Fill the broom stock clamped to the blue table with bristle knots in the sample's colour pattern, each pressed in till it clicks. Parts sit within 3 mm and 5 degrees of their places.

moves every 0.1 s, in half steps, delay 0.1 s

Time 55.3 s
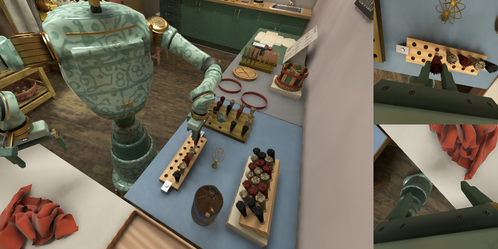C546 R388630328500600500419500441110e316566339 L517646366499600501452500412024e535597436

L502518499
hold
hold
L501500502
hold
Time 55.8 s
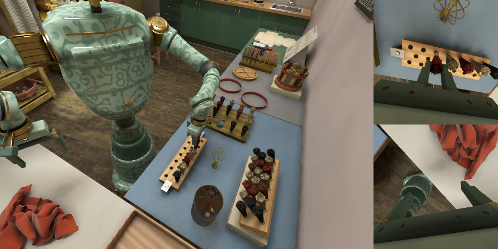C546 R388630328500600500419500442110e316566339 L518651365500600500452500412024e534600437

L501504502
L499512503
L499516503
L501516502
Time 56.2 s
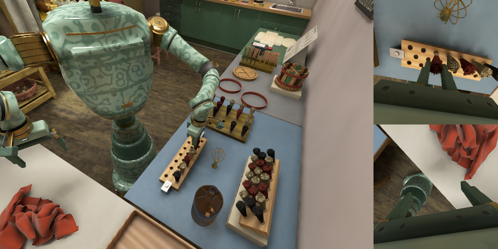C546 R388630328500600500419500442110e316566339 L518653366499600500452500412024e534601437

L500520500
L500530500
L500532500
L500526500
